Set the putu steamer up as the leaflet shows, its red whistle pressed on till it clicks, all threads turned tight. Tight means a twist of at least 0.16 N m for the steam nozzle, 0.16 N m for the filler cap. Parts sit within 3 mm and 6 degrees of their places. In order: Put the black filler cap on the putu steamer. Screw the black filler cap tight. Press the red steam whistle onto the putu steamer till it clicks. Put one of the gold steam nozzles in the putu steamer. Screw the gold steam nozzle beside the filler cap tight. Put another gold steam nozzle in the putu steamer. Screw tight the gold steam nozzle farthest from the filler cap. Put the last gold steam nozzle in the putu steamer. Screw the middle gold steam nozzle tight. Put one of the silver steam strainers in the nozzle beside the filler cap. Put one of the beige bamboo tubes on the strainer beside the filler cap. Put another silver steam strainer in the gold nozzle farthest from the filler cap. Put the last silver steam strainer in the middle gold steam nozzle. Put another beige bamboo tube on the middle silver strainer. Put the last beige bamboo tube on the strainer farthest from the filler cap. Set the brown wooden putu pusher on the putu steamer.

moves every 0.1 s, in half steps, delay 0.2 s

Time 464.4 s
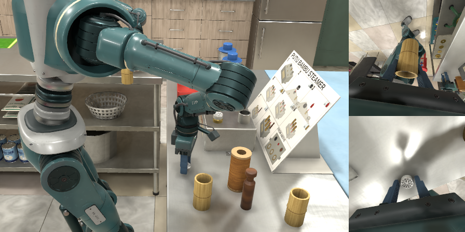C528 R512668484500600500476500403032e530573423 L453630592478583448592500461047e396557629

hold
hold
R500486500
R502468503
R507444519e507470503
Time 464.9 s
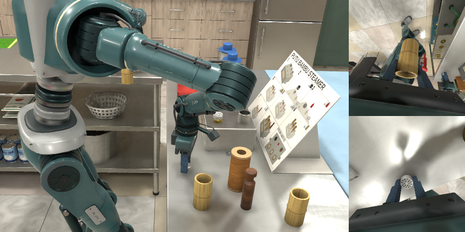C528 R512667484500600500476500403031e530572423 L453630592478583448592500461047e396557629

R513424539e515456519
R520414561
R526414574
R527418580
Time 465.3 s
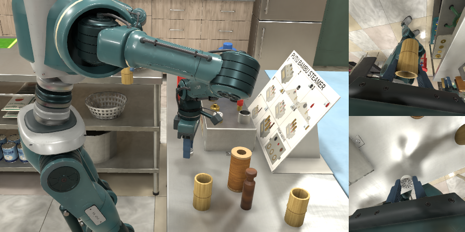C528 R515652492500600500476500403031e533564426 L453630592478583448592500461047e396558629

R531424585
R533442595
R535462603
R538480608e505494597
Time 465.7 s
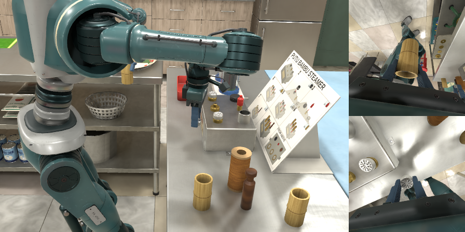C528 R521636510500600500476500403031e536558440 L453630592478583448592500461047e396558629

R540494610e498500601
R539500606
R535500596
R526500571
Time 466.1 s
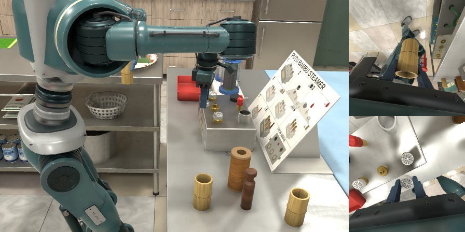C528 R529634533499600499476499403031e536558461 L453630592478583448592500461047e396558629

R515502542
R507502519
hold
hold
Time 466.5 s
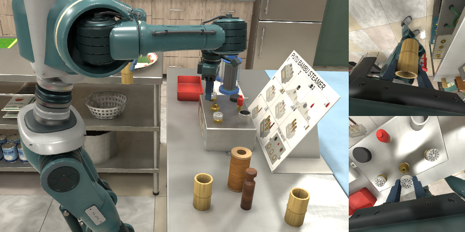C528 R532634544499600500476499403031e534560471 L453630592478583448592500461047e396558629

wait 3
R502500499
hold
R502500499
hold
hold
R514508496
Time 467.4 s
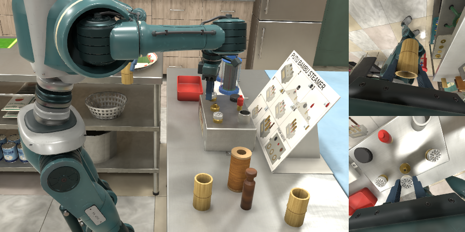C528 R533634544499600500476500403031e534560471 L453630592478583448592500461047e396558629

R526516493
R526520493
R518520495501500497500
R510520496
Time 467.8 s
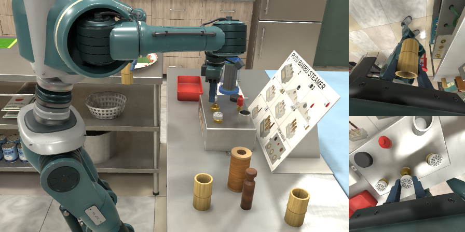C528 R537636543499600500476500403031e534561470 L453630592478583448592500461047e396558629

R503520498
R502522499
R500524500
hold
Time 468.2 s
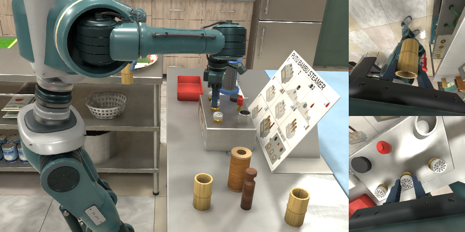C528 R538641542500600500476500403031e534563470 L453630592478583448592500461047e396558629

R500508500
hold
hold
R500508500500500500515 L518498498500498500500
R499504498 L537494495500494500500
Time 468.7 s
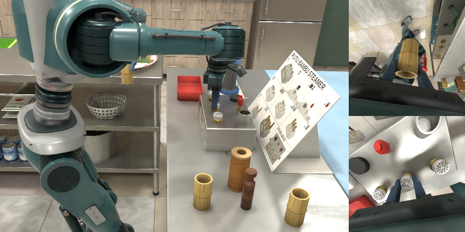C528 R538642542500600500476500403031e534564471 L453630592478583448592500461047e396558629

R499492498 L567490490500488500500
R500472493 L592486484500482500500
R495454463500504500500 L613484480500480500500
R490450428501508502500 L619484478499478498500e593488493
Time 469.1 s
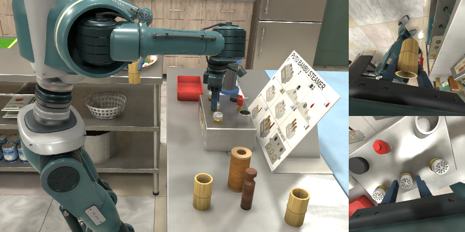C528 R538640542500600500476500403046e534563470 L466628591482583446595500468047e406557630

R487454402499510503500 L624482478499478498500
R484458389498510501500 L625480480502478499500
R482462383498510501500e497466381 L622482479500478500500
R483462380498512501500e487468380 L623484481499476498500
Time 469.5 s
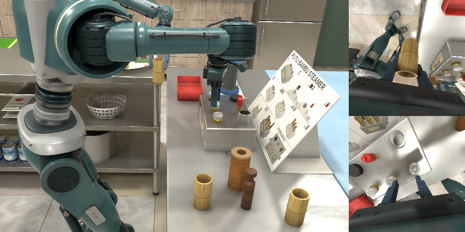C528 R536630523500600500470500405046e537556450 L492624586490582444599501484047e427555627

R484462382499512503500 L623484481501476497500
R482462383499510503500 L621484482502478499500
R481462381498510501500 L614484482500480500500
R483462380498510501500 L603484484499480498500
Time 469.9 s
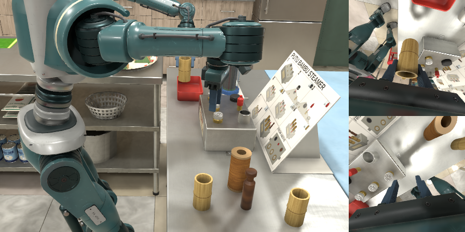C528 R532622498500600501462500407046e532551424 L518621582500583444600501500047e446556619

R484462382500512500500 L578490488501484497500
R482462383500512500500 L551494494502490499500
R484462389498510501500 L523498499
R486466400498508501500 L506498501
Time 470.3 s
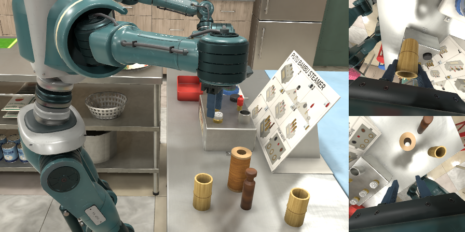C528 R529614473501600501455501411046e517552398 L536619579506582444599500511047e459558610

R489476424498506501500
R492484450498504501500
R498492478
R500498493
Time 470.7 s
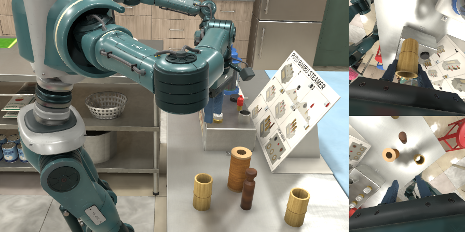C528 R526608456500600501451501413046e502557385 L536618579507583444599500511047e459558610

hold
L500500500
L501500497
L502502485
L504506469
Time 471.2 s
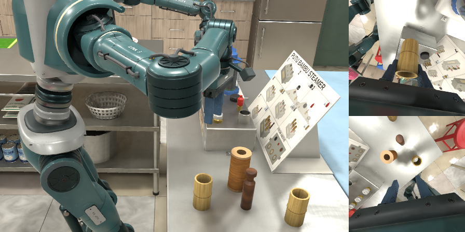C528 R526608455500600500451500413046e501557385 L536618579506583444599500511047e459558610

L506508451
L508510438e514496489
L507510434e515496486
L507510441e515498486
